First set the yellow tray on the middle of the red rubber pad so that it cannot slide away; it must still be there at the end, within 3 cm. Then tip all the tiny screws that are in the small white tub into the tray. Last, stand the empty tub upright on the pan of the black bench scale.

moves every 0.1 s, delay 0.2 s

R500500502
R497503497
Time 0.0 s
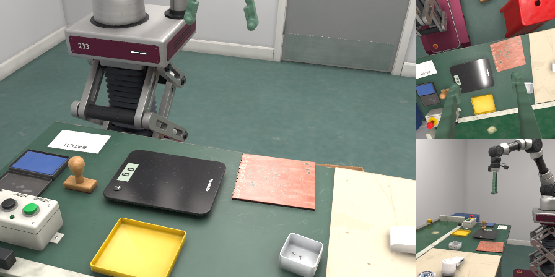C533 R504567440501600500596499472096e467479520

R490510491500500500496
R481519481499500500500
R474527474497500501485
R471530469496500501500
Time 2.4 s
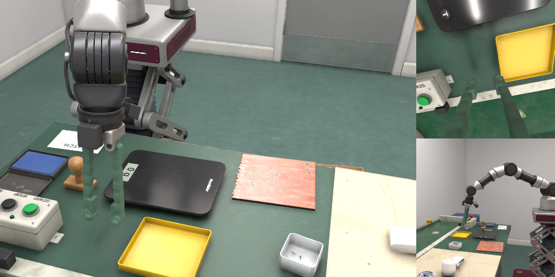C533 R455631387494598480596500471032e453521479

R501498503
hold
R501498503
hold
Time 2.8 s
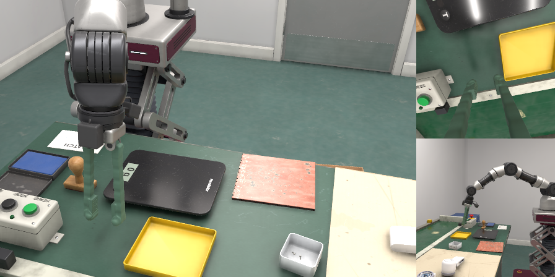C533 R455631387494598480596500471032e453520479

hold
R509502502499500501500
R519505502497500501500
R528513502494500502500
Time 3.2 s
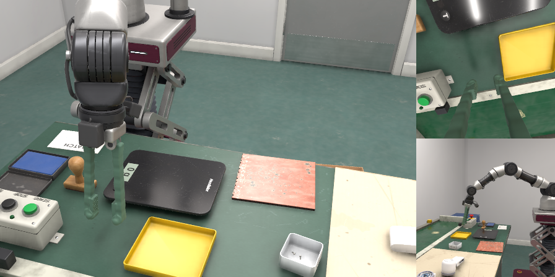C533 R455631387494598480596500471032e454520479

R528520501492501503500
R519522501494501502500
R507519501
R500515502499500500500
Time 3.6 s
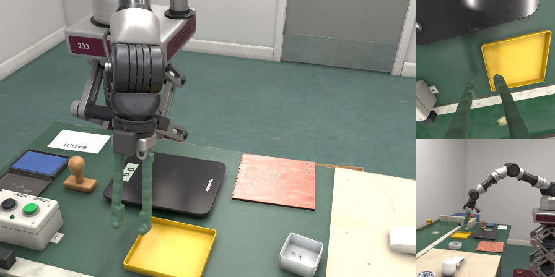C533 R466638387491596472596500471032e463522481

R500511502
R501505502
hold
hold
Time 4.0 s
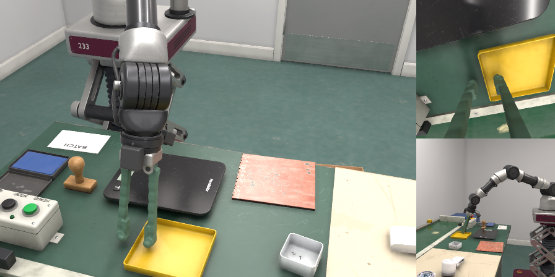C533 R467645387491595471596500470032e466527480

R501499502500500500468
hold
R500499502
hold
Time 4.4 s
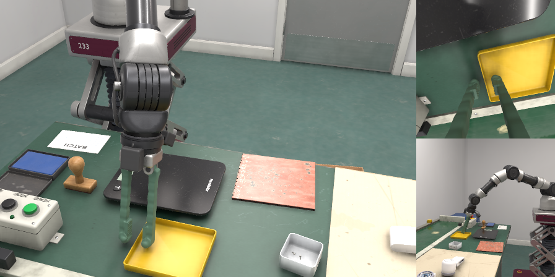C533 R467645387491595471596500470012e465527480

hold
hold
R500492502
R500481502
